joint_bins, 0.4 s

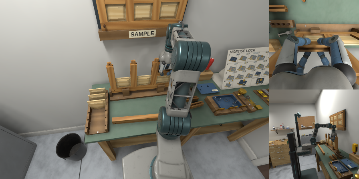R joints 15 0 13 92 -1 75 -59, 590 -135 146, 0 0 -100, 71 71 1, 36, tips 0 -28 156, 28 0 157, 0 27 157, -27 0 157. Torso joints 556. Base. Head -9 49. Camera 17 152 655, 65 -10 -75, -15 -99 0

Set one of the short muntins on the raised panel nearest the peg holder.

128 128 128 128 128 128 128 83 128 118 129 140 127 130 127 141 130 117 127 130 128 128 128 128 128 128
